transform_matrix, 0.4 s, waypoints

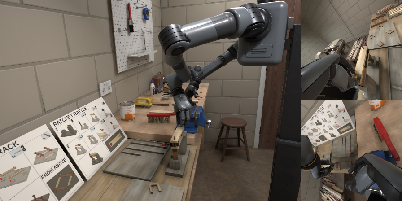R 365 30 210, -60 74 -29, 64 23 -73, 23, tips 17 27 123, 25 67 125, 6 67 124, -14 67 121. L 351 230 142, 0 1 -100, 82 -58 -1, 13, tips 21 -32 124, 25 -64 125, 6 -59 124, -13 -42 58. Base. Camera -35 1103 538, 52 -81 -28, -85 -53 -5
right matrix: 0.477 0.642 -0.600 0.365 0.626 0.231 0.745 0.030 0.617 -0.731 -0.292 0.210; gripper: 0.023; thumb: 0.017 0.027 0.123; index: 0.025 0.067 0.125; middle: 0.006 0.067 0.124; ring: -0.014 0.067 0.121
left matrix: 0.577 0.816 0.003 0.351 0.816 -0.577 0.012 0.230 0.011 -0.005 -1.000 0.142; gripper: 0.013; thumb: 0.021 -0.032 0.124; index: 0.025 -0.064 0.125; middle: 0.006 -0.059 0.124; ring: -0.013 -0.042 0.058
base: 0.000 0.000 0.000

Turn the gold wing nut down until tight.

right matrix: 0.477 0.642 -0.600 0.365 0.626 0.231 0.744 0.031 0.617 -0.731 -0.292 0.210; gripper: 0.024; thumb: 0.017 0.028 0.123; ring: -0.015 0.068 0.121
left matrix: 0.409 0.913 -0.003 0.352 0.913 -0.409 0.013 0.231 0.011 -0.008 -1.000 0.147; gripper: 0.022; thumb: 0.017 -0.027 0.124; index: 0.025 -0.067 0.125; middle: 0.006 -0.067 0.125; ring: -0.013 -0.041 0.063
